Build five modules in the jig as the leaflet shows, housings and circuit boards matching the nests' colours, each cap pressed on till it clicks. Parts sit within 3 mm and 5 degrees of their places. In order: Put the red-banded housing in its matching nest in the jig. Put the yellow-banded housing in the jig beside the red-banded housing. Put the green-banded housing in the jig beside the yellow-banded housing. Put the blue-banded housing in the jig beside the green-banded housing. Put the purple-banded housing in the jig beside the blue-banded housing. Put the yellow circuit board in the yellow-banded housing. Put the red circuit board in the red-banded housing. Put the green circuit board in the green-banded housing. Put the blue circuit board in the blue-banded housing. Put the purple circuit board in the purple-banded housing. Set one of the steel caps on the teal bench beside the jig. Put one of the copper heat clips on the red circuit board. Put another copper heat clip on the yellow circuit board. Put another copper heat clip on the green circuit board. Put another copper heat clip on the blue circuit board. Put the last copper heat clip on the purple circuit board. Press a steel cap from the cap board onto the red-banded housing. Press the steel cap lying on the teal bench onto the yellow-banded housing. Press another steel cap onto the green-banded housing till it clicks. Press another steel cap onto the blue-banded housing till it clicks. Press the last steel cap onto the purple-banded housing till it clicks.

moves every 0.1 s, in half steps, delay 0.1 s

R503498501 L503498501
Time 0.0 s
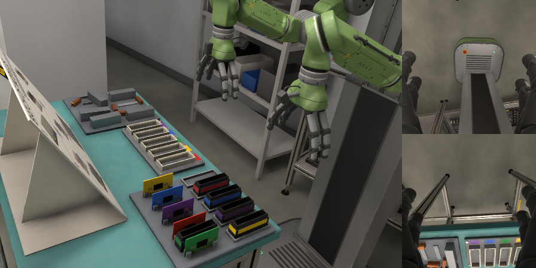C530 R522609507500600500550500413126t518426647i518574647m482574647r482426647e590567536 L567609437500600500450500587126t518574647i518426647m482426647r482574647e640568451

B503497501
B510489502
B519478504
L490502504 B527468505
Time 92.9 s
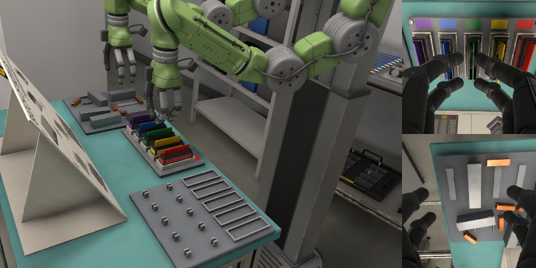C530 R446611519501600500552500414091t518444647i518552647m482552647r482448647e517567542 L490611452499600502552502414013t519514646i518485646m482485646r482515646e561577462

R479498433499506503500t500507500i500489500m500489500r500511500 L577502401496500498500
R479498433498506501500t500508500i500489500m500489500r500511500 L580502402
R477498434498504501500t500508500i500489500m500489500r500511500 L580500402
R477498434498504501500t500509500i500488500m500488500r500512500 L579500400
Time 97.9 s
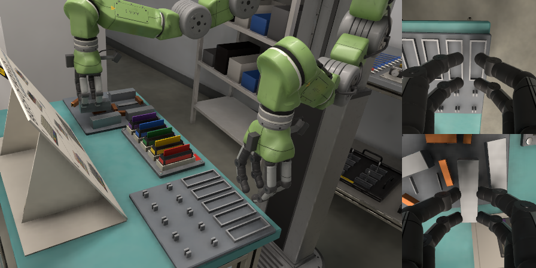C530 R433617483499600500544500410016t518484645i518516646m482516646r482484646e499564522 L538612391500600500552500414013t519514646i518485646m482485646r482515646e583575448

R543496423502492499500
R554498399502490499500
R554506399500490500500
R546522416498490501500
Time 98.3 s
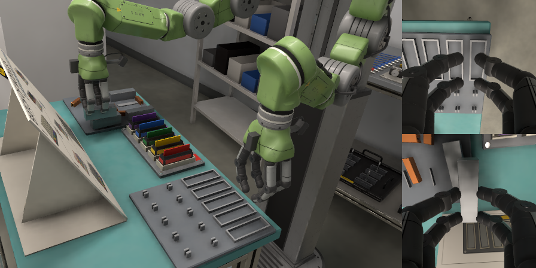C530 R443616464500600501550501413016t518484645i518516646m482516646r482484646e502563512 L538612390500600500552500414013t519514646i518485646m482485646r482515646e583575448

R531534445
R517538475497498499500
R507530496
R500514504
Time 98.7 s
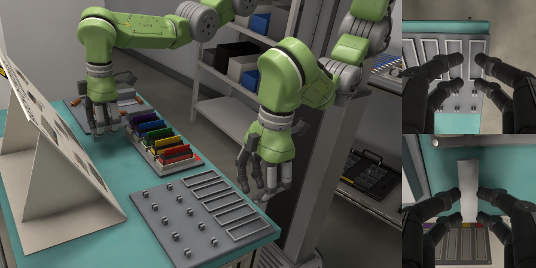C530 R449624453500600501553501415016t518484645i518516646m482516646r482484646e503564508 L538612390500600500552500414013t519514646i518485646m482485646r482515646e583575448

hold
hold
hold
hold
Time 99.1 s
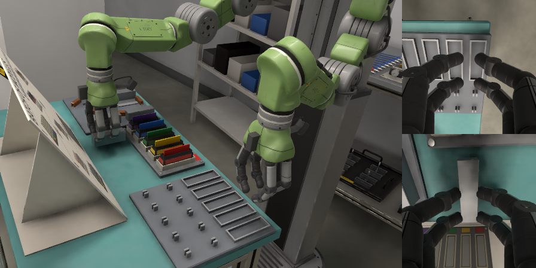C530 R449625453500600500553500415016t518484645i518516646m482516646r482484646e504564508 L538612390500600500552500414013t519514646i518485646m482485646r482515646e583575448

R501498502
R500498504
hold
hold
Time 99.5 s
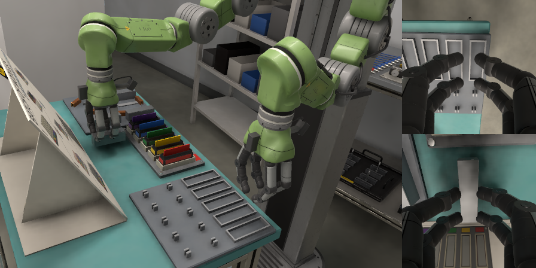C530 R449625454500600500553500415016t518484645i518516646m482516646r482484646e504564508 L538612390500600500552500414013t519514646i518485646m482485646r482515646e583575448

hold
R501506502
R501514502
R501514502
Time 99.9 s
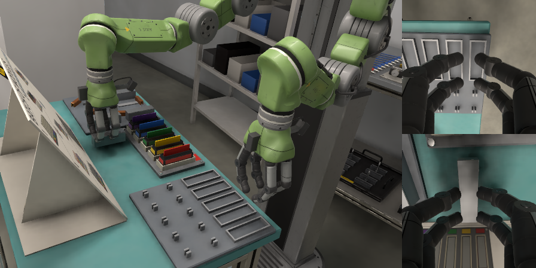C530 R449627453500600500553500415016t518484645i518516646m482516646r482484646e503565508 L538612390500600500552500414013t519514646i518485646m482485646r482515646e583575448

R501508502
R502504503
R502500503
hold
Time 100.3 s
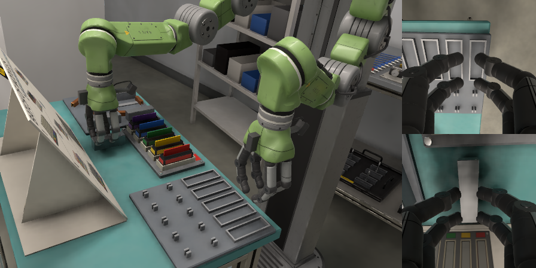C530 R449628453500600500553500415016t518484645i518516646m482516646r482484646e504565508 L538612390500600500552500414013t519514646i518485646m482485646r482515646e583575448

hold
Rt500523489i500466481m500466481r500534482
Rt500508497i500487496m500487496r500513496
Rt500499500i500500501m500500501r500500501
Rt500499500i500501500m500501500r500499500
Rt500499499i500501499m500501499r500499499
Rt500499499i500501499m500501499r500499499
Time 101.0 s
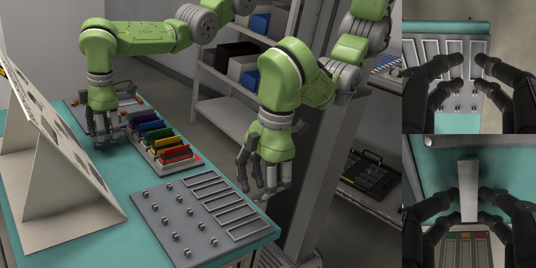C530 R449628453500600500553500415021t518482646i518519646m482519646r482481646e503565508 L538612390500600500552500414013t519514646i518485646m482485646r482515646e583575448

hold
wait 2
R501492502
R501484502
R501480502
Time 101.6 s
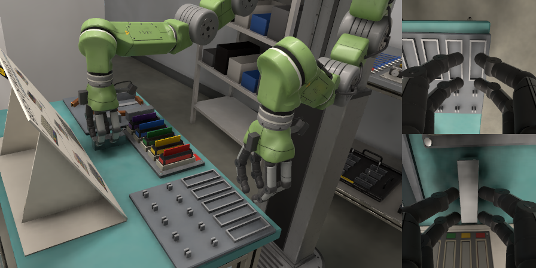C530 R449627453500600500553500415023t518481645i518519646m482519646r482481646e504565508 L538612390500600500552500414013t519514646i518485646m482485646r482515646e583575448

R502480503t500500501i500501500m500501500r500499500
R502486503t500499501i500502500m500502500r500498500
Rt500498501
hold
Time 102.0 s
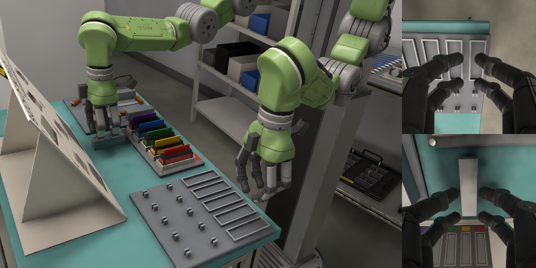C530 R449624453500600500553500415025t518480646i518521646m482521646r482479646e504564508 L538612390500600500552500414013t519514646i518485646m482485646r482515646e583575448

Rm500501501r500499501
R499496506500498500500t500501501i500498501m500498501r500501501
R492484514500494500500t500504501i500496501m500496501r500504501
R483476530500488500500t500502500i500499500m500499500r500502500
R469480555500478500500t500509497i500488496m500487496r500513496
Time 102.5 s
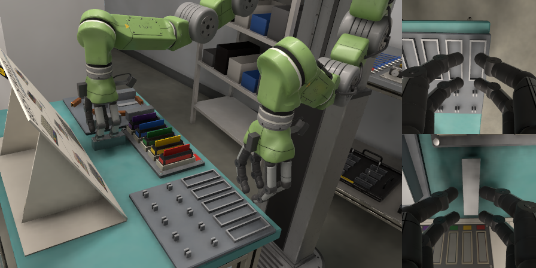C530 R447622455500600500556500417022t518481647i518519647m482519647r482481647e503564510 L538612390500600500552500414013t519514646i518485646m482485646r482515646e583575448

R456490580500468500500t500501500i500498500m500498500r500502500
R449496594500462500500
R441498601500460500500
R439500602502460499500m500502500
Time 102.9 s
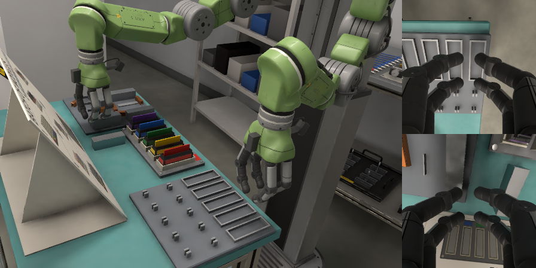C530 R437620473500600499575500434016t518484647i518516646m482516647r482484647e499564519 L538612390500600500552500414013t519514646i518485646m482485646r482515646e583575448

R440500600503458501500r500499500
R442498599501458502500
R446498594501462502500e471482537
R458500576501470502500e475482528
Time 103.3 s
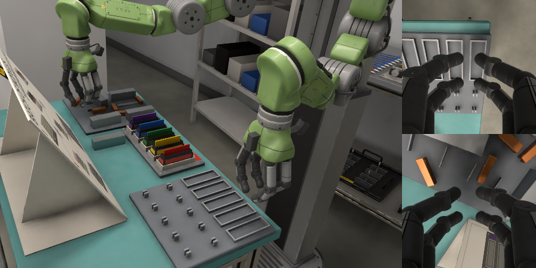C530 R423620495500600500592500460017t518483647i518516647m482517646r482483647e493562528 L538612390500600500552500414013t519514646i518485646m482485646r482515646e583575448

R470504557500476500500
R484514531
R495518510501496502500
R501512502
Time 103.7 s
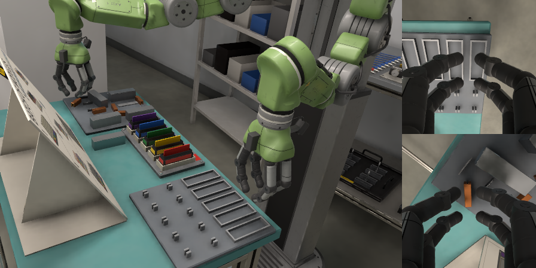C530 R417623505501600500596499473017t518483647i518516647m482517646r482483647e490561531 L538612391500600500552500414013t519514646i518485646m482485646r482515646e584575448

hold
hold
hold
hold
